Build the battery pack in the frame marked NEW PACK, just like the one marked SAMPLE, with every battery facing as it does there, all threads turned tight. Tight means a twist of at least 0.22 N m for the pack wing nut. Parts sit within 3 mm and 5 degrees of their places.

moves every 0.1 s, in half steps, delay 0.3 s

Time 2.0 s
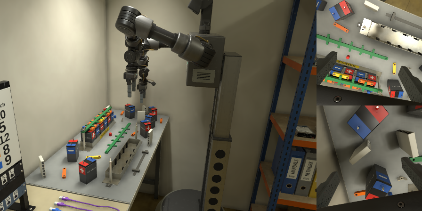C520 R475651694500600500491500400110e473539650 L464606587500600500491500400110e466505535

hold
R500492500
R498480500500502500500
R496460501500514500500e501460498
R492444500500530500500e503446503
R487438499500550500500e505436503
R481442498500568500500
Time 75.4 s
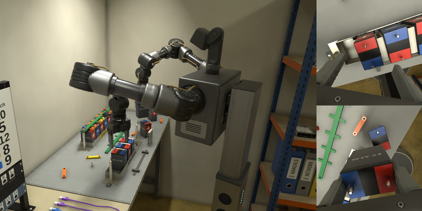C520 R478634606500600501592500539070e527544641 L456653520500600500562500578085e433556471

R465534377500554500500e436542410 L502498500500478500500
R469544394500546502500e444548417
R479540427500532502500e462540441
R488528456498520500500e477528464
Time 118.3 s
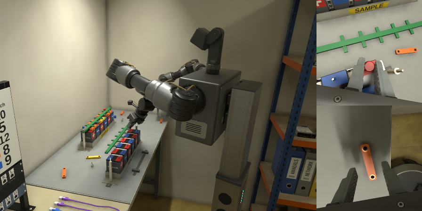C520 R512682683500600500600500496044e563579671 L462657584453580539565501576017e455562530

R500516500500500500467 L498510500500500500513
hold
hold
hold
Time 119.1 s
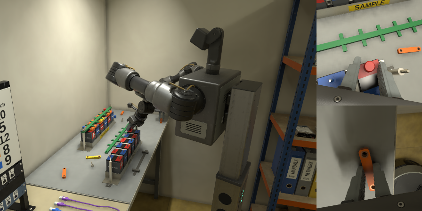C520 R512688683500600500600500496015e562584670 L462661584453580539565501576030e455566531

R496472493500500500504 L500466500
R484456459 L500448500
R473448418500502500500e489466498 L494442493500496498514
R461448386500504500500 L457460459491478488500
R453452371500506500500 L418492423483456473500
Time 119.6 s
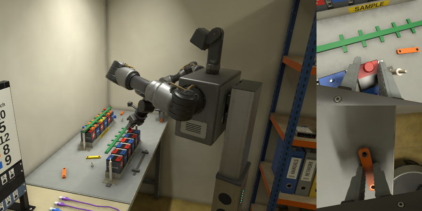C520 R512685683500600500600500496015e562582671 L462657584454580539565501576030e455562530

R451456368500506498500 L396526405480444466500
R450458366500506498500e436478474 L401548408483446463500e442524417
R453458367e426476464 L408562413486448464500
R455458369498506500500e425474460 L413566418489450463500
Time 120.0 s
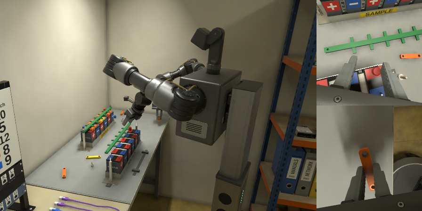C520 R505676662499600501600501493015e556577669 L453651575456586525551500586044e448558519

R455458369498506500500 L415568419492450465500
R453458367498506500500e415468442 L416566421496452464500
R453458367500504500500e410458431 L419564425500454465500
R453458367500506500500e410456421 L424558431501456469500
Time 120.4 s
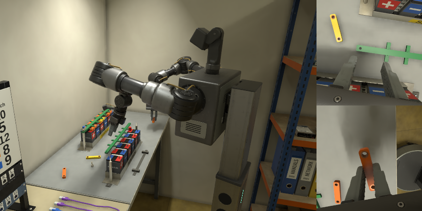C520 R496668637500600500599500489015e542572661 L435662559474596505519500598044e438566504

R454460367 L443544448503466477500
R454460367498506500500e418460406 L463528465503476485500
R454466367498506500500e421464397 L482512486
R454476367500506500500e426474396 L495504495500496498500
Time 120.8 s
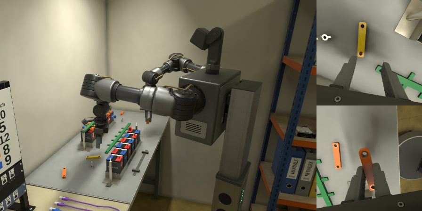C520 R487660612500600501599500486015e525565647 L420674545495600499489500599044e434576493

R456492375500504500500e433498399
R462504392500504500500e446510410
R474510424498504500500e465512436
R485512454
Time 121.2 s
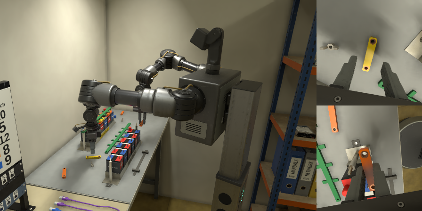C520 R478655587500600501598500482015e511560627 L417677542500600500481500598044e433578491

R493508481 L500498502
hold
hold
hold
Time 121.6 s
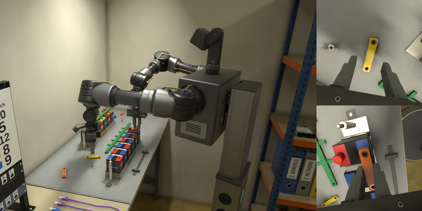C520 R474656573500600500598500480015e506563618 L417677542500600500481500598044e433578491

hold
hold
hold
R500500502
hold
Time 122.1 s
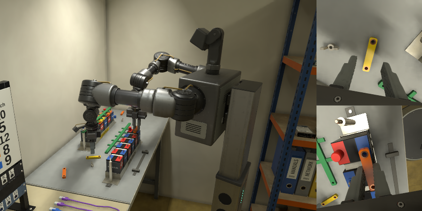C520 R473657573500600500598500480015e506563618 L417677542500600500482500598044e433578491

R500500502
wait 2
R500504500 L500512500
R500508500 L500524502
R500516500 L500536502
R498520500 L500540502
R500522500 L500538500
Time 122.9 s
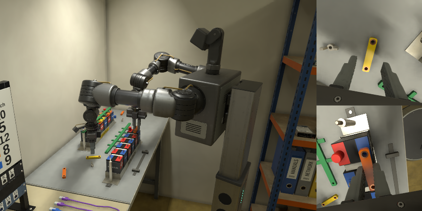C520 R474657573500600500598500480015e506563618 L417679542500600500481500598044e433579492

R500518500 L502534500
R500512500 L502524500502500500500
R500508500502498500513 L502516500502500500467
hold
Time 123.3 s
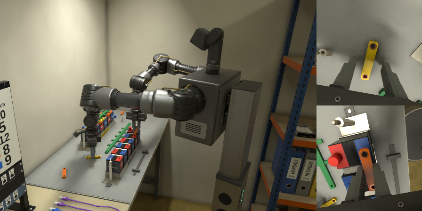C520 R473661573500600500598500480015e505566618 L417686543500600500482500598044e434584493

L500502500
hold
hold
hold
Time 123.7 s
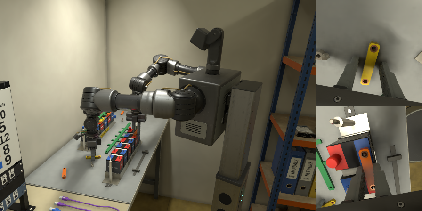C520 R473662573500600501598500481028e505567617 L417688542500600501482499598023e434586493

R500496500 L500496500
R500484500 L500484500500500500495
R500468502 L506466501500496500504
R501448512498502500500 L529436499500482500500
R499436529498504500516 L557412499498464500500
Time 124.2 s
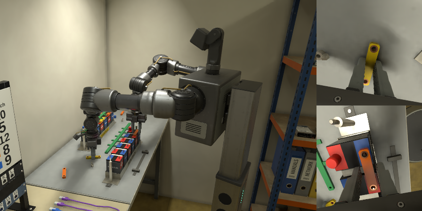C520 R473662573500600501598500481028e505566617 L417688542500600501482499598015e434585493

R493444559500508500500 L578396498498448500500e493440471
R490462589500510500500 L592392499500440498500e499434480
R487486612500512500500 L598400498500434498500e504422489
R484502625500514500500 L606412498500428498500e512416506
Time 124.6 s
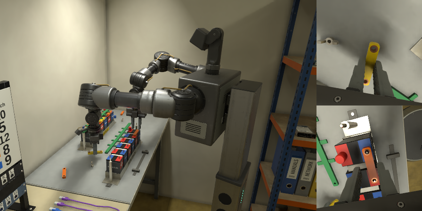C520 R473652576500600500598500480028e509559622 L423676542500600501467499595015e433577488

R485524619500514500500 L617436499498420499500e510436516
R488548608500512500500 L625464498500416498500e510468526
R489572593500510500500 L621488498500418498500e514476542
R489590583500508500500 L606502498500428498500e515482546
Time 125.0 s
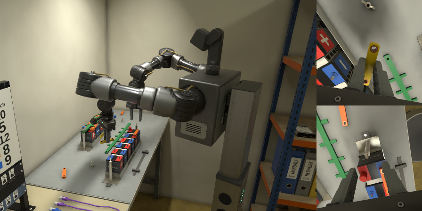C520 R470650597500600500596500472044e515559633 L442657542499600501430499572015e434563487

R490598572502508501500 L578510498500448498500e511496538
R492592563502508501500 L547514499500468498500e506508525
R495570548 L522510499
R495546532500504500500
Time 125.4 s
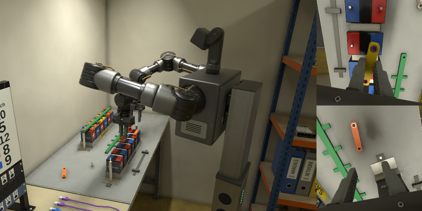C520 R468664614501600499594499466044e517569639 L463655542499600500404499529015e436560495

R497522515
R499510504
hold
hold
